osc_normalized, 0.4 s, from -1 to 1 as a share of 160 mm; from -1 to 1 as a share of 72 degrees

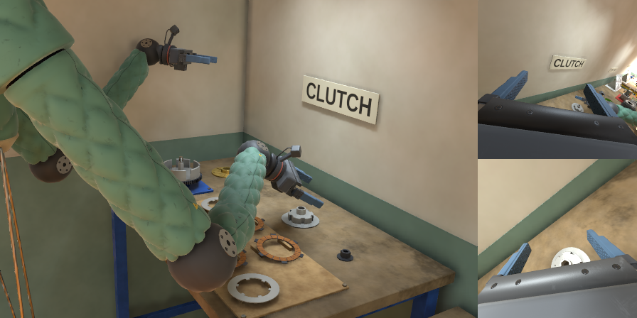R 905 -154 914, 79 -32 -52, -49 -85 -22, 110. L 880 318 1219, 68 -73 -7, -72 -69 9, 110. Camera -54 -1024 1416, 59 74 -31, 79 -61 4

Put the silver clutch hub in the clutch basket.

[-0.087, 0.099, -0.083, -0.070, 0.099, -0.051, -1.00, -0.001, 0.003, 0.000, 0.000, 0.000, 0.000, -1.00]
